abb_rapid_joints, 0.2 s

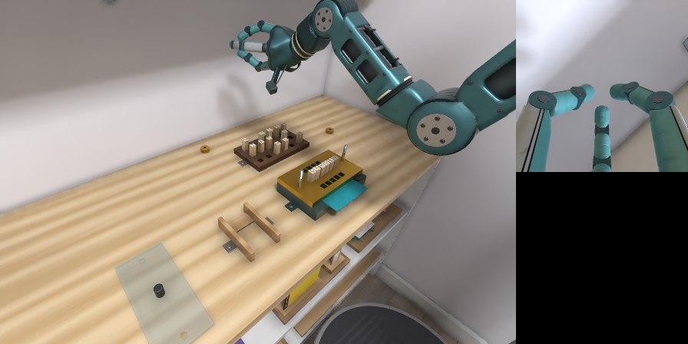R joints -8 19 104 0 -75 -24, 677 118 1101, 92 39 -7, -6 31 95, 22, tips 0 -19 152, 17 10 152, -17 10 152. Torso joints 744. Base. Camera 95 487 1261, 62 -47 -63, -58 -81 2
MoveAbsJ [-7.6,19.3,104.2,-0.2,-75.0,-24.1], vmax, fine, tool0;
g_MoveTo 22.1;
Set_thumb [0.0,-19.2,152.5];
Set_index [17.1,9.9,152.4];
Set_middle [-16.5,9.5,152.0];
Set_torso [744.0];
Set_base [0.0,0.0,0.0];

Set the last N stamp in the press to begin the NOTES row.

MoveAbsJ [-6.7,23.0,98.0,2.0,-71.9,2.0], vmax, fine, tool0;
g_MoveTo 21.9;
Set_thumb [0.0,-19.7,151.7];
Set_index [17.7,10.1,152.9];
Set_middle [-17.0,10.1,152.1];
